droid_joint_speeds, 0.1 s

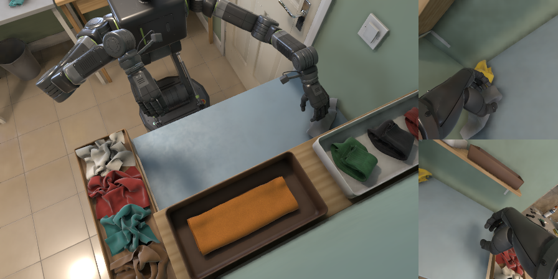R joints 116 39 -66 103 -109 94 -115, 537 -133 313, 18 15 -97, 98 -4 17, 28, tips 15 25 124, 21 68 125, 4 68 125, -12 69 121, -27 71 109. L joints 83 39 -43 61 50 -69 14, 725 380 126, 15 -1 -99, -99 -7 -15, 42, tips 15 -18 124, 21 -75 125, 4 -76 125, -12 -76 121, -28 -78 109. Torso joints 193. Base. Camera 1006 -176 1043, -36 16 -92, 45 89 -3

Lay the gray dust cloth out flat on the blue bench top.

[0.00, 0.00, 0.00, 0.00, 0.00, 0.00, 0.00, 0.70, 0.000, 0.000, 0.000, 0.000, 0.000, 0.000, 0.000, 0.000, 0.000, 0.000, 0.000, 0.000, 0.000, 0.000, 0.000, 0.00, -0.13, 0.02, -0.53, 0.05, 0.31, -0.35, 0.56, 0.000, 0.000, 0.000, 0.000, 0.000, 0.000, 0.000, 0.000, 0.000, 0.000, 0.000, 0.000, 0.000, 0.000, 0.000, 0.000, 0.000, 0.000, 0.00]
